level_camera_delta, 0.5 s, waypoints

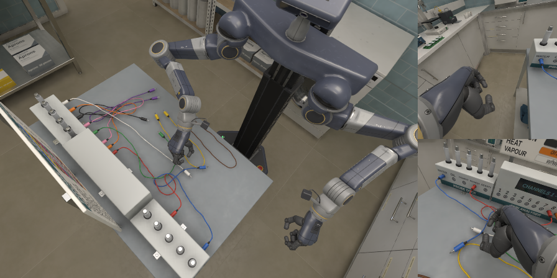R -6 911 386, 30 91 -29, -68 -1 -73, 9, tips 18 30 107, 18 65 108, 6 43 74, -10 40 66, -21 39 59. L 349 852 98, -42 90 6, 13 0 99, 10, tips 17 -29 106, 18 -64 108, 7 -44 74, -10 -40 66, -21 -39 60. Base. Camera 982, 9 88 47, 100 -10 0

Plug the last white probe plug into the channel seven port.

R494502500500500499501t500499500i500500500m500500500r500500500l501500499 L494500500500500499500t499500500i500499500m500500500r500500500l500500500 B502498500
